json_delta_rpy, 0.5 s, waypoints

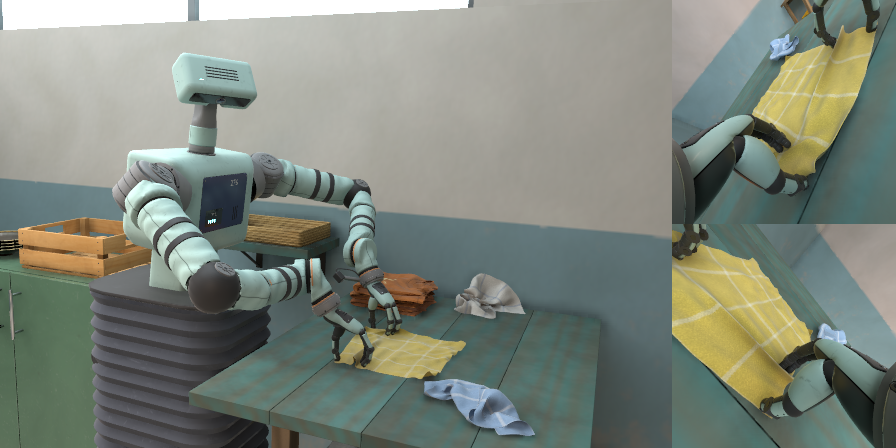R 454 -43 813, 0 0 -100, 100 8 0, 46, tips 13 12 105, 17 67 105, 3 74 105. L 450 179 812, 0 0 -100, -92 39 -1, 42, tips 13 -10 105, 18 -63 105, 4 -67 105. Base. Camera 931 -1255 1324, -39 91 -16, 92 40 3

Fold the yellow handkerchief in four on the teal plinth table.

{"right": {"position": {"x": 4.6, "y": 2.0, "z": 25.0}, "rotation": {"roll": 0.0, "pitch": 0.0, "yaw": 0.6}, "grip": 0.73, "thumb": {"thumb_x": -0.3, "thumb_y": -8.5, "thumb_z": -0.9}, "index": {"index_x": 0.0, "index_y": 8.5, "index_z": 0.0}, "middle": {"middle_x": 0.0, "middle_y": 2.4, "middle_z": 0.1}}, "left": {"position": {"x": 4.6, "y": 2.0, "z": 25.0}, "rotation": {"roll": 0.0, "pitch": 0.1, "yaw": 0.7}, "grip": 0.65, "thumb": {"thumb_x": 0.0, "thumb_y": 4.5, "thumb_z": 0.0}, "index": {"index_x": 0.0, "index_y": -9.6, "index_z": 0.0}, "middle": {"middle_x": 0.0, "middle_y": -6.3, "middle_z": 0.0}}, "base": {"forward": 0.0, "left": 0.3, "turn_left": 0.0}}
